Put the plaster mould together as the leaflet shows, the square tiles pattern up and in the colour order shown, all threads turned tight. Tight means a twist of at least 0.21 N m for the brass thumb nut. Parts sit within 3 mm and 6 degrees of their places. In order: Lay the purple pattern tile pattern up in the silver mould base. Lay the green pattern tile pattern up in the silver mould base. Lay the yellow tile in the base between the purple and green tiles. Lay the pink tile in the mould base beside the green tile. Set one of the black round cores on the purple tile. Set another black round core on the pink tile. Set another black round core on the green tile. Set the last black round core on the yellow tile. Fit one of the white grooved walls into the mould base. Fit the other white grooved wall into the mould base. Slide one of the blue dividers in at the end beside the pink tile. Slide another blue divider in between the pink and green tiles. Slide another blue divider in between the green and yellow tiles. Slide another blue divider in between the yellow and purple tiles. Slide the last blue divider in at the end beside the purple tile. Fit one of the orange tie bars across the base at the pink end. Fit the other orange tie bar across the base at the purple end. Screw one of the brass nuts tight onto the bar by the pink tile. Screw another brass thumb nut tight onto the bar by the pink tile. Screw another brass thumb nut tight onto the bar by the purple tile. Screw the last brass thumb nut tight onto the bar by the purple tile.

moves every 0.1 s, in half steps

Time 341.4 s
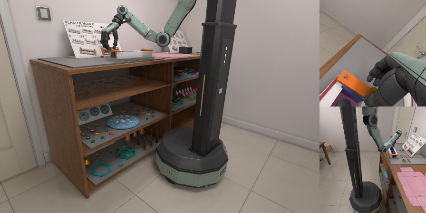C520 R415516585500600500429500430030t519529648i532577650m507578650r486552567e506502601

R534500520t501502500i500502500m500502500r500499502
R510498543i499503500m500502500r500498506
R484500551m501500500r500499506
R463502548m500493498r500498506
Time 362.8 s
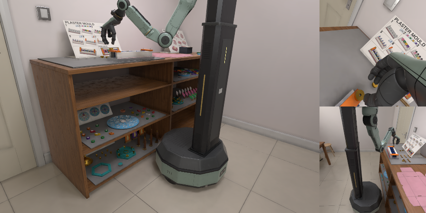C520 R409508594500600501409500540036t519529649i531584650m508584650r486549580e507503591

R469518537500448500500
R469520537500446500500
R469520537499446502500
R470520538499448502500
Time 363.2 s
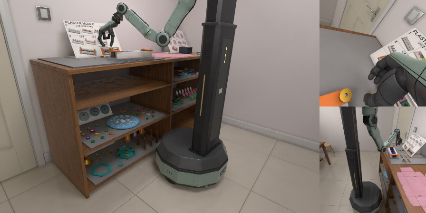C520 R403512602500600501400500501036t519529649i531584650m508584650r486549580e505502599

R469520540499448502500
R468520539497446501500
R469522537497446501500
R470520538499448502500
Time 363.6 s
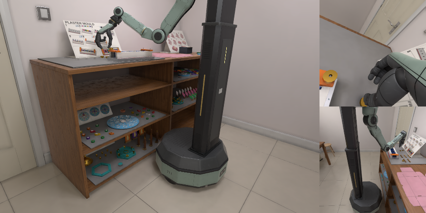C520 R396517611500600501408501461036t519529649i531584650m508584650r486549580e498497608

R470520538499448502500
R471518537499450502500
R472518535500452500500
R474516531500456500500
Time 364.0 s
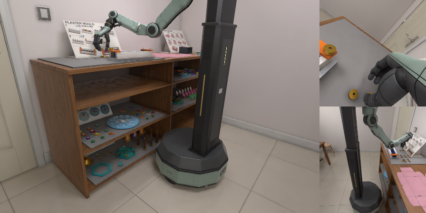C520 R389521619500600501430501429036t519529649i531584650m508584650r486549580e488486617

R477512528499460502500
R481510524499468502500
R485508517500478500500
R492504509500488500500
